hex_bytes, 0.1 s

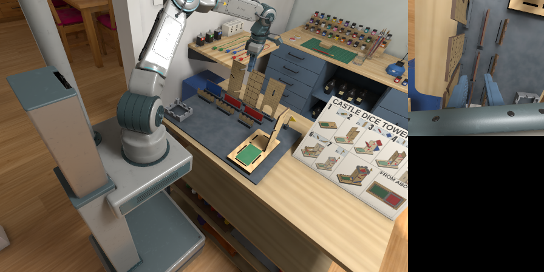R 262 496 960, 0 100 0, -44 0 -90, 26. Base. Camera 754, 6 71 70, 100 -9 0

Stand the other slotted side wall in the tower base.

7237558067F88048D9C32800800800
